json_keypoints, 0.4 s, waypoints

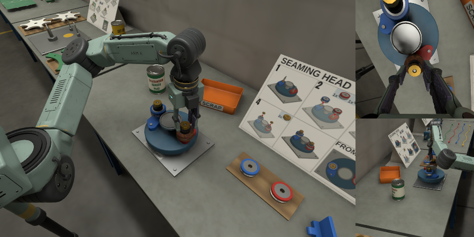R 608 -109 146, 0 0 -100, 94 -35 0, 40. Base. Camera 300 -393 596, 49 50 -72, 70 -71 -2
{"arm": {"points": [608.4, -108.9, 266.4, 579.9, -98.6, 146.5, 636.0, -119.7, 146.4]}, "base": [0.0, 0.0, 0.000]}

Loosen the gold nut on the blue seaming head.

{"arm": {"points": [608.4, -109.4, 266.5, 599.6, -80.4, 146.6, 615.9, -138.1, 146.5]}, "base": [-0.1, 0.0, 0.000]}
